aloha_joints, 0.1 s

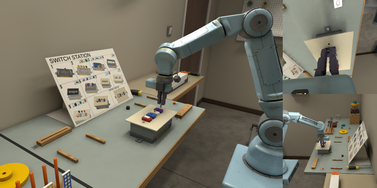R joints 0 17 25 106 -28 69 -81, 479 156 106, 1 0 -100, -100 -2 -1, 8. Torso joints 404. Camera 125 903 437, 49 -80 -34, -84 -54 5
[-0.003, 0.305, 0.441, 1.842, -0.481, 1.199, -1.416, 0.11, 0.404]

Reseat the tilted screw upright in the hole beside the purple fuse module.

[-0.013, 0.312, 0.435, 1.838, -0.502, 1.215, -1.410, 0.00, 0.404]
